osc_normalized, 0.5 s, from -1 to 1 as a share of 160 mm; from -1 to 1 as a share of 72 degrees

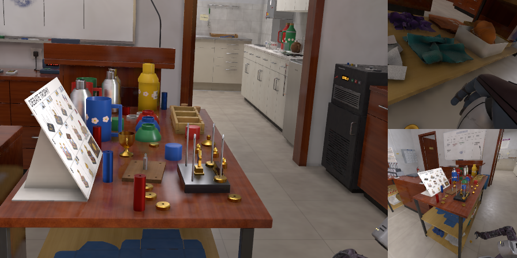R 475 -223 149, 16 29 -94, 87 -49 0, 33, tips 12 8 104, 12 70 105, 6 37 62, -8 34 56, -18 33 50. Base. Camera 65 1130 1245, 43 -87 -23, -89 -46 5

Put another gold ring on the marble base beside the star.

[0.031, 0.145, -0.331, 0.021, -0.010, -0.048, 0.17, 0.000, 0.000, 0.000, 0.000, 0.000, 0.000, 0.000, 0.000, 0.000, 0.000, 0.000, 0.000, 0.000, 0.000, 0.000, 0.000, 0.000, 0.000]
